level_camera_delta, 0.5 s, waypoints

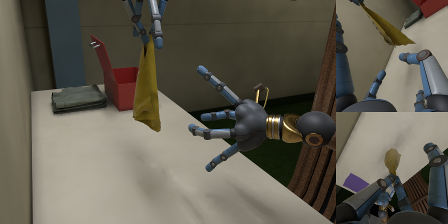R -62 117 855, 1 100 0, 94 0 35, 0, tips 0 -1 179, 116 0 177, 3 13 185, -116 0 177. L 98 324 718, -86 18 48, 49 0 87, 60, tips 0 40 179, 146 0 158, 0 -40 179, -140 0 163. Base. Camera 575, 1 38 93, 100 -2 0

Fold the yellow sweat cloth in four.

R500500500t500522485i500500500m497456471r500500500 L500500500499500500501t500502499i500500500m500499500r494500494 B500500500
